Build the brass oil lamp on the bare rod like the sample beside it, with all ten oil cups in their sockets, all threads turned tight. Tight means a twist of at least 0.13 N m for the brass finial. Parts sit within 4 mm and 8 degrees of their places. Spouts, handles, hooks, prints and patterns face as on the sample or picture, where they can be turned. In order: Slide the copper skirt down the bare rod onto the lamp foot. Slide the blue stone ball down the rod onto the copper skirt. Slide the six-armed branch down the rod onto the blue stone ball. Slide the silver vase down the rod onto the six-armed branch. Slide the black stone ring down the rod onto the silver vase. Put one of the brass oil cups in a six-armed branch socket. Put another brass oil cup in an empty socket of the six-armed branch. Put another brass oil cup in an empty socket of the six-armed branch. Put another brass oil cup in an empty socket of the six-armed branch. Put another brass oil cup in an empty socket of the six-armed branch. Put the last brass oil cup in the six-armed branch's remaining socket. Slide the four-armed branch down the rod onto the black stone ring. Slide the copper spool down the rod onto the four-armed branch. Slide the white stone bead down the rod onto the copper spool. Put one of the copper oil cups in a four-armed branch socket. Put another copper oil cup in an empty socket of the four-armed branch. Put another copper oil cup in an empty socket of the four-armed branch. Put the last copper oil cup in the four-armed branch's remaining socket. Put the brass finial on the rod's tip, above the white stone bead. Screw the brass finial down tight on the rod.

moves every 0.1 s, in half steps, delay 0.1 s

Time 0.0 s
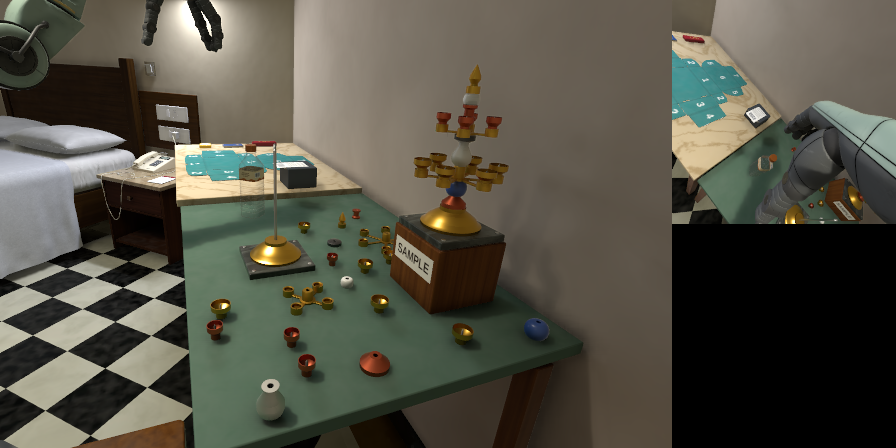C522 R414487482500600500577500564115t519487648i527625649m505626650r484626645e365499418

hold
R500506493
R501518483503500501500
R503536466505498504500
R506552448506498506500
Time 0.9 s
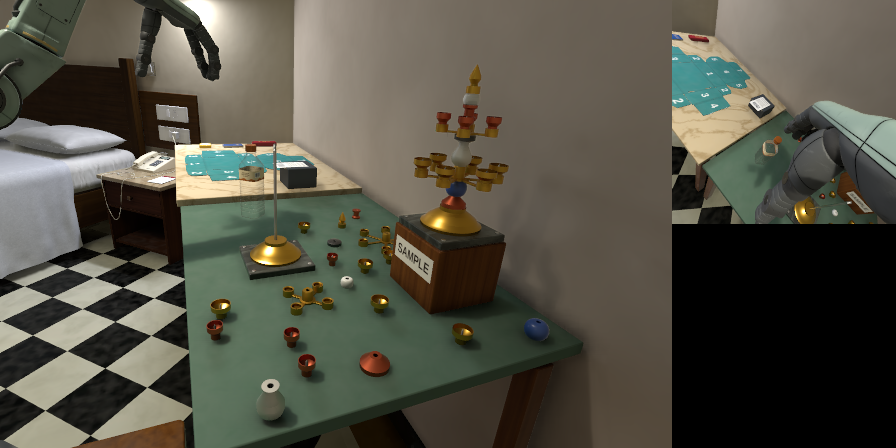C522 R416506464493599508575500566115t519487648i527625649m505626650r484626645e363517397

R508574428507498508500
R508574428510496508500
R510574427510496508500
R510574427508498509500
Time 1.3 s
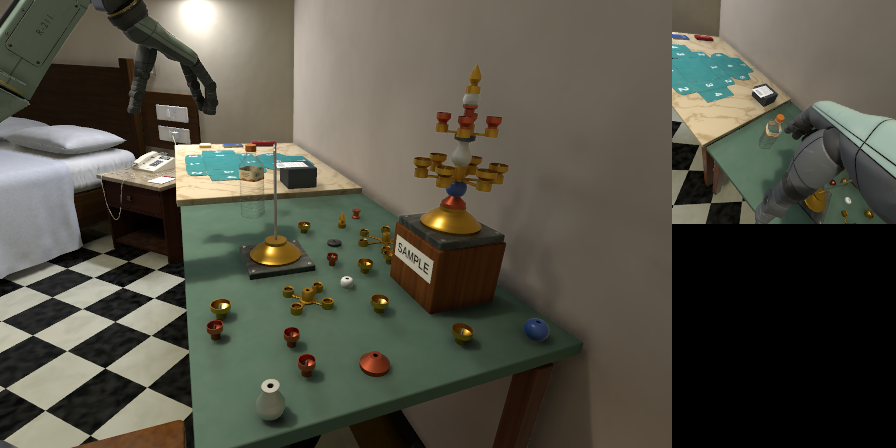C522 R417520450488598514574499567115t519487648i527625649m505626650r484626645e358525383

R508572428508498509500
R508574428508498509500
R508574428507498508500
R508574428509498507500
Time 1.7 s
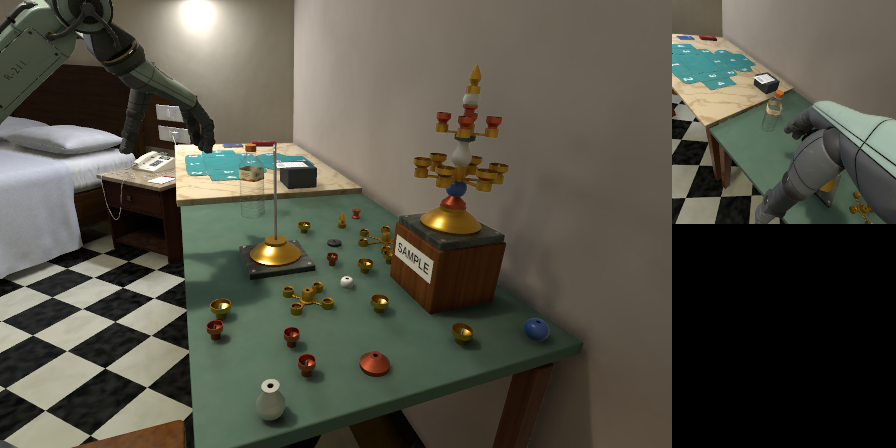C522 R419539432480596521572500569115t519487648i527625649m505626650r484626645e347533365

R508574428510498508500
R508574428508498509500
R510570431507498508500
R509568437507496508500
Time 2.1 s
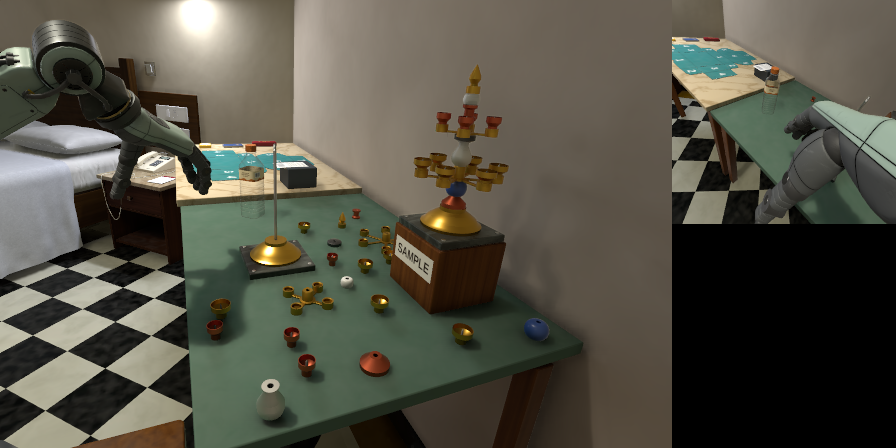C522 R421553418474593527571500570115t519487648i527625649m505626650r484626645e341535359

R506556448504498507500
R504538463502500503500
R502520480501500502500
hold
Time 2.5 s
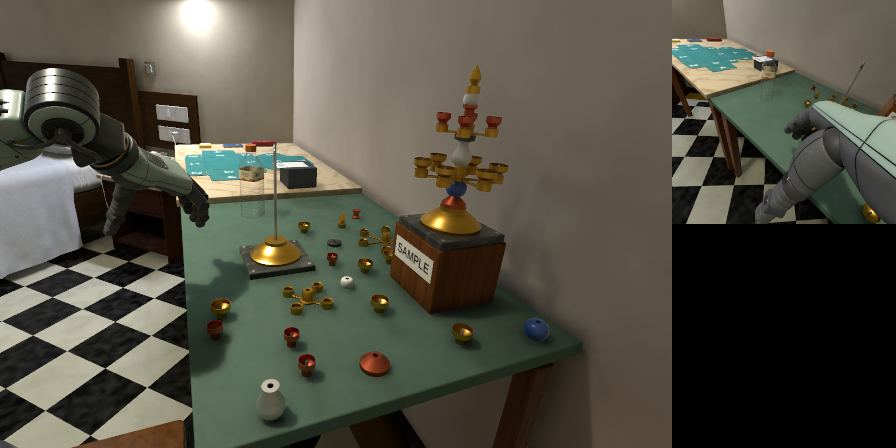C522 R422564408470590530570500571115t519487648i527625649m505626650r484626645e339535355

hold
hold
hold
B501500499
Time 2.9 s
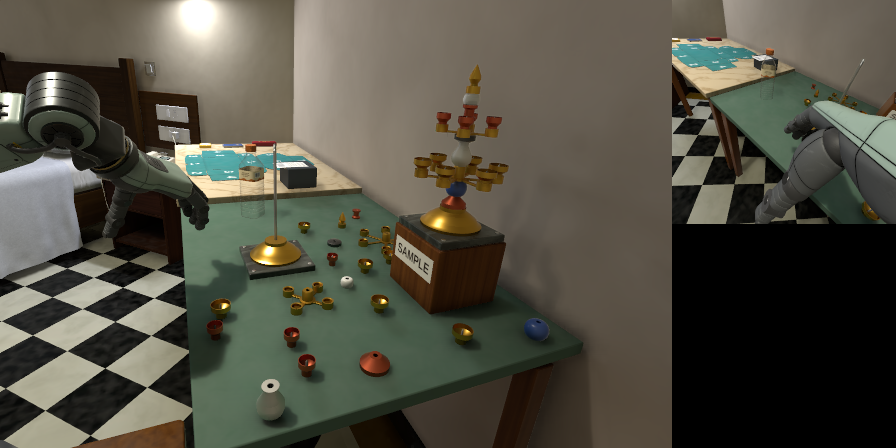C522 R422564408470591530570500571115t519487648i527625649m505626650r484626645e339535355

B504500494
B511500485
B519500475
R504502500 B526499466
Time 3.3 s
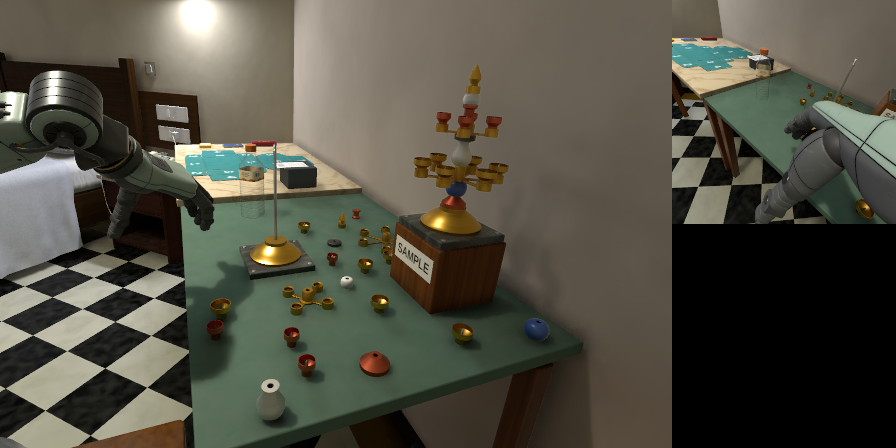C522 R428563406471591531573500568115t519487648i527625649m505626650r484626645e343535357

B532499457
B538498451
B542498446
R502502499 B545498442
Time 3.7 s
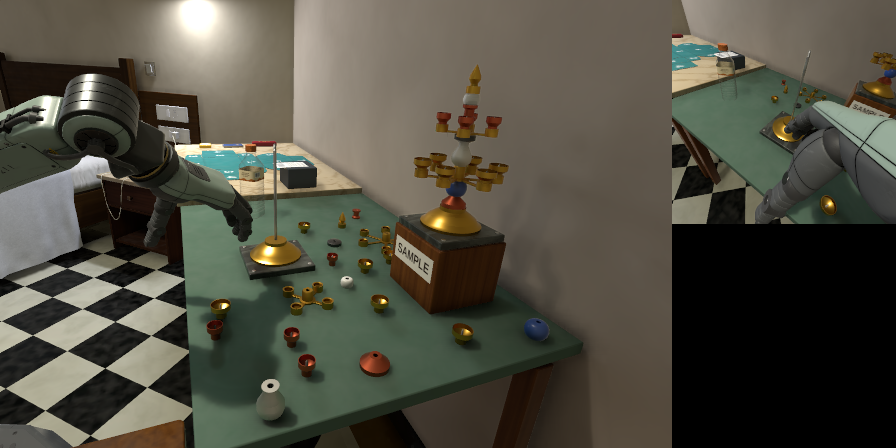C522 R450564396476591535583500556115t519487648i527625649m505626650r484626645e358535360

B547497439
B548497436
B548497438
B547497440
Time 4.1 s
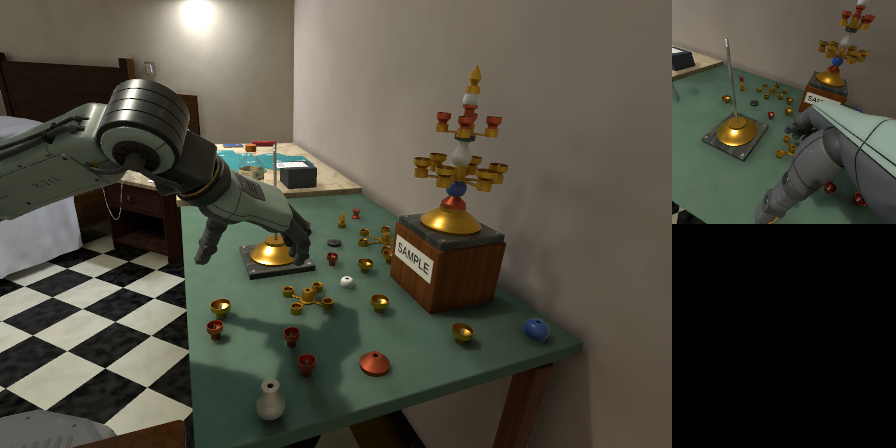C522 R476564379483591539592500540115t519487648i527625649m505626650r484626645e379535361

B544497443
B540498449
B536498456
B530499461
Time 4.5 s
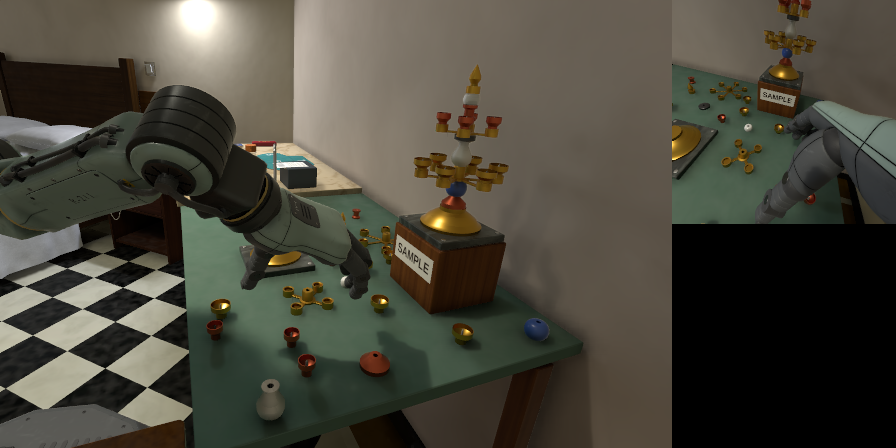C522 R493564363489591541597500526115t519487648i527625649m505626650r484626645e393535360

R498498501 B523499470
B516499479
B509499488
R499498503
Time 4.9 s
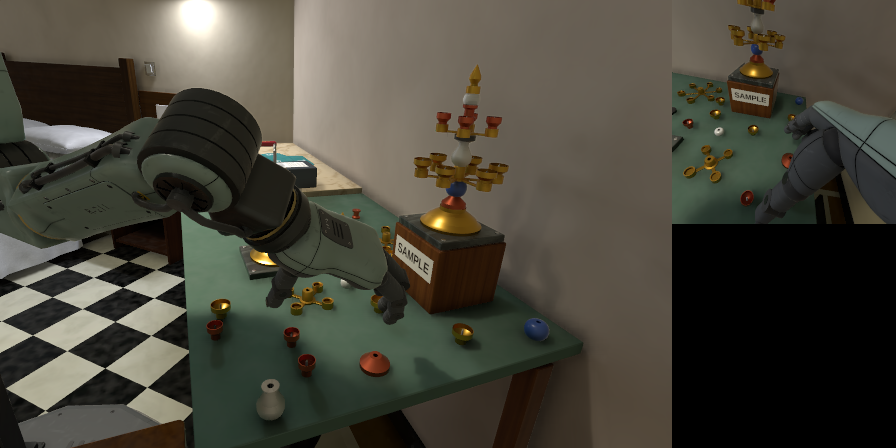C522 R502564352492591542599500517115t519487648i527625649m505626650r484626645e403535358

hold
R498500501
hold
hold
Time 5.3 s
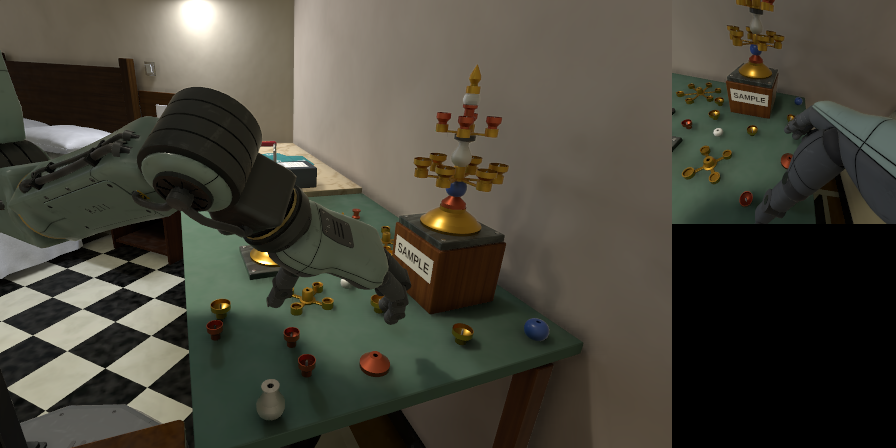C522 R502564353493591542598500517115t519487648i527625649m505626650r484626645e403535358

hold
hold
B500500500
Ri499500500m500494500r500499500
Ri496500500m500466495r500479501
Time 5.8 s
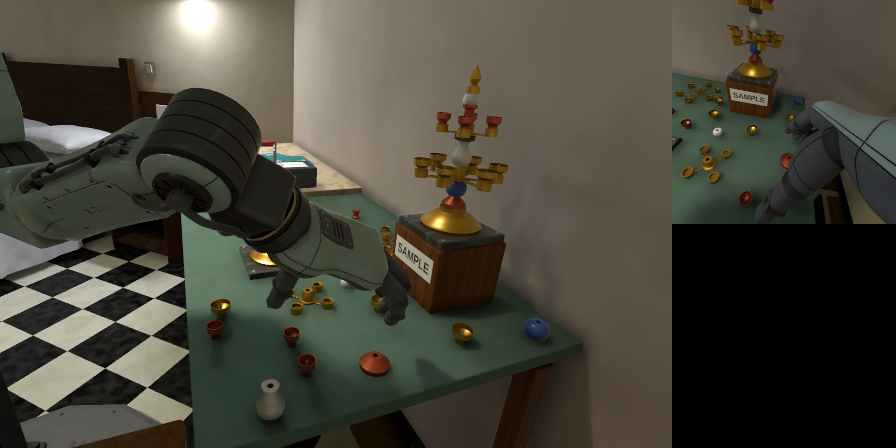C522 R502564353493591542599500517115t519487648i527625649m505624650r484626645e403535358

Ri494500500m501437471r500444487
Ri494500499m502441450r502428452
Rm503467450r503452441
Rm502490470r502482456
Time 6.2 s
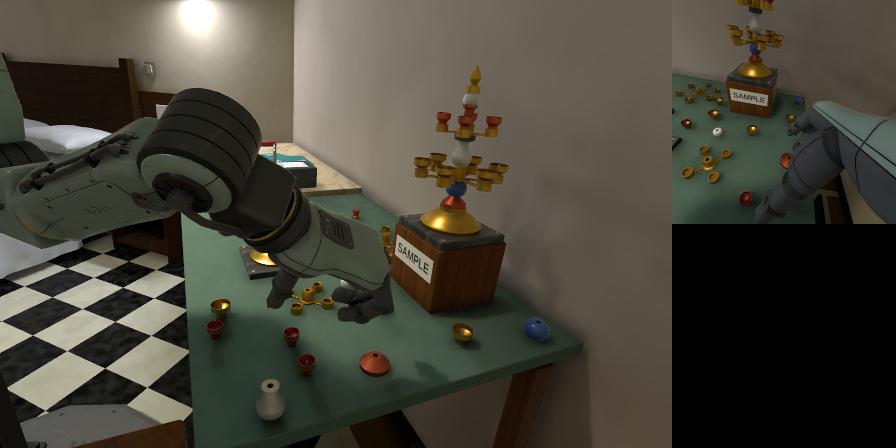C522 R502564353493591542599500517083t519487647i521622649m507557609r485555613e403535358

hold
Rr500499492
R500502500t500501500i499500500m500500499
R511512498t500504501i500497500
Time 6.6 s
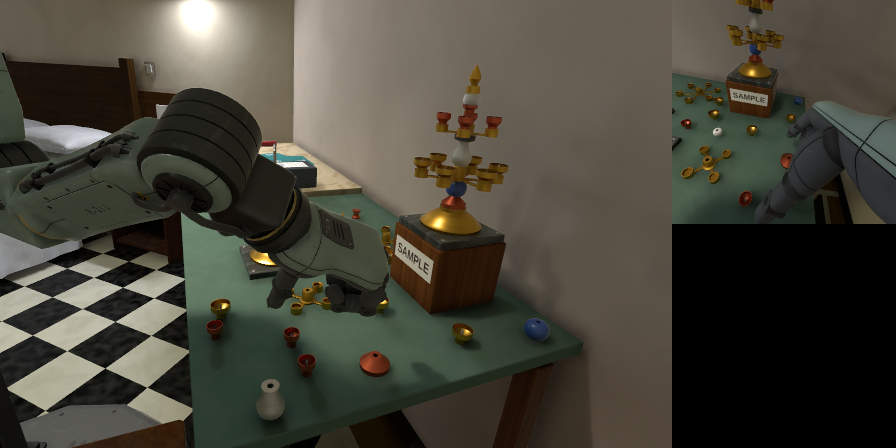C522 R502564353493591542599500517080t520487648i520620650m508552590r486548582e403535358

R521526497t500508501i500494500
R538544494t500510501i500491500
R550560491500502500500t500510500i500491499
R550560491t500510500i500490500
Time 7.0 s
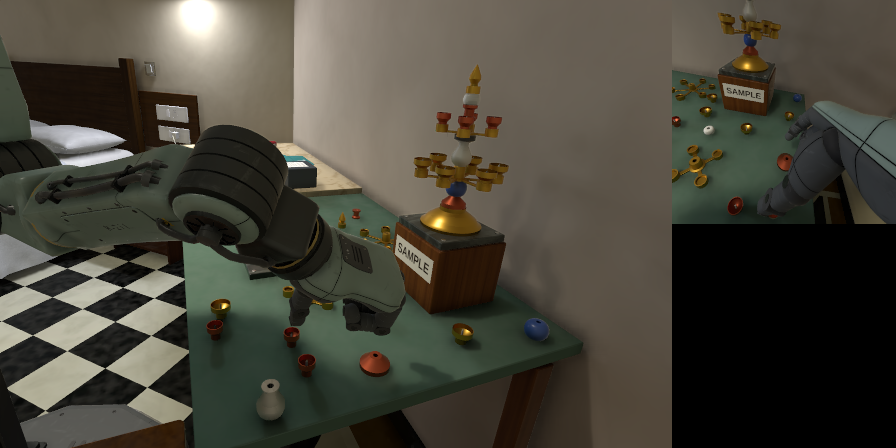C522 R510573351492590542599501517063t520499649i520609650m508553590r486548580e409534356

R540554493t500510500i500490496
R523540496t500509499i500490490
R509528499t500510493i501490485
R502514499t501511486i502491485
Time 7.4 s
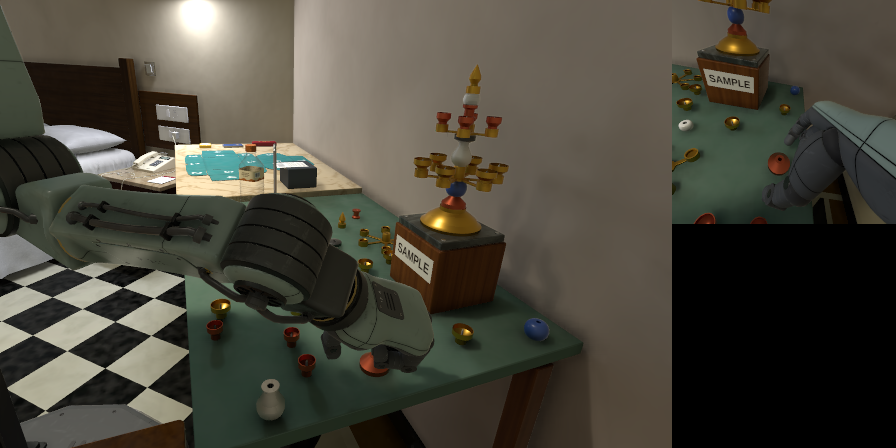C522 R515582350492590542599501517045t520510648i520596642m508553590r486548580e413533354

R500504500t501510484i501496492
Rt501505490i501498496
Rt501505493i500499499
Rt500505499i501495498m500500499r500501498
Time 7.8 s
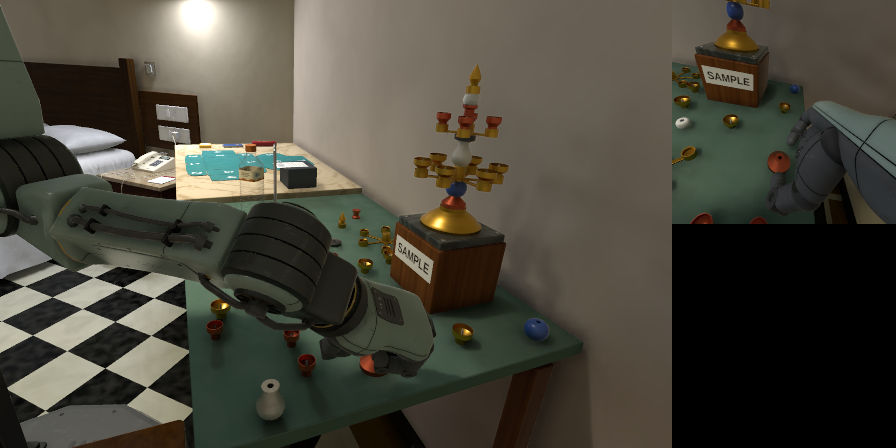C522 R516583350493591542599500516029t522522631i522589631m508553590r486548580e413533354

R500502500t500499499i500499500m499500500r500501500
R504508502t500499500i500499500m500499500
R507514508t501500498i500502500m500500501
R509520511
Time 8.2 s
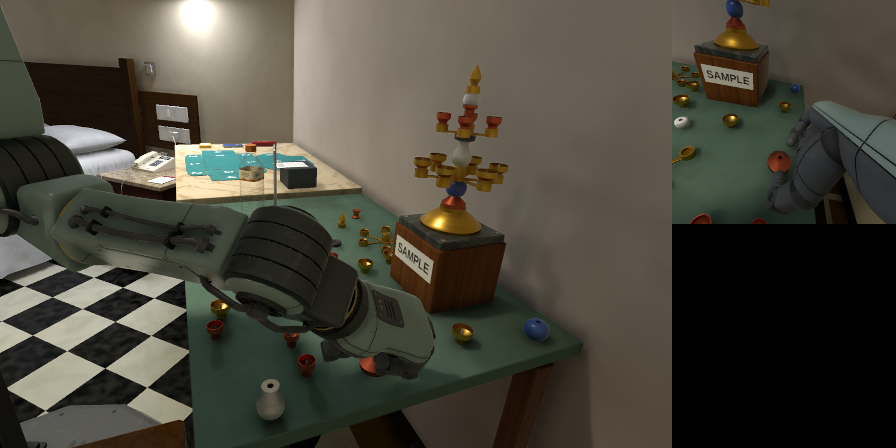C522 R516585351493591542599500516027t522523630i522587630m508552590r486549580e413533354

R508526509t500501499i500501500
R505524509
R501520506
R499512503m500500499
